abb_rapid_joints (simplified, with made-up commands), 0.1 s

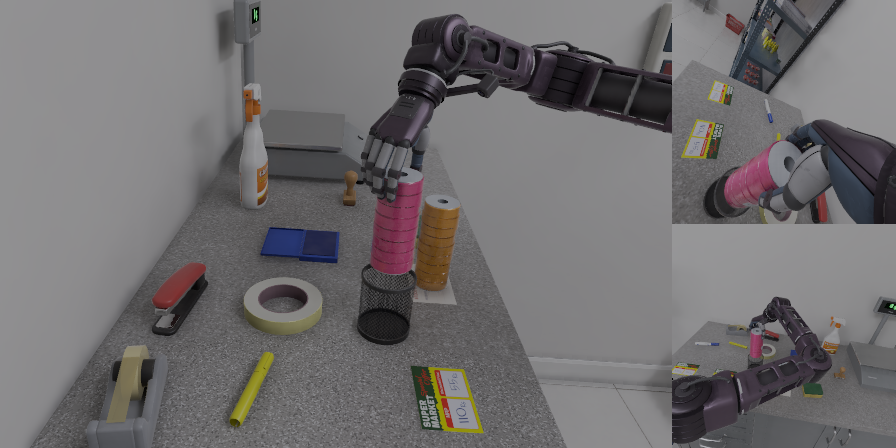R joints 87 59 -74 95 -77 69 158, 518 -198 241, 0 0 -100, 54 84 0, 57, tips 13 6 105, 18 75 105, 3 75 105, -10 70 103, -24 70 91. Torso joints 755. Camera 594 453 499, 1 -90 -44, -100 -4 5
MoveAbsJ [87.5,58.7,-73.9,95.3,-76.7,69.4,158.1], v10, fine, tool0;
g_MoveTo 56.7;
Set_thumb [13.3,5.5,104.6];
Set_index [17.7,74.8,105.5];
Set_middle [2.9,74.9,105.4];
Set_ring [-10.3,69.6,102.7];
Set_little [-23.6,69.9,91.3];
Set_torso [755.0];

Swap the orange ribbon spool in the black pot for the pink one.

MoveAbsJ [86.9,59.0,-74.0,95.7,-77.2,68.5,157.9], v30, fine, tool0;
g_MoveTo 41.7;
Set_thumb [14.0,24.1,103.5];
Set_index [16.9,64.6,105.3];
Set_middle [3.9,67.9,104.9];
Set_ring [-10.1,68.2,102.6];
Set_little [-23.5,70.0,92.0];
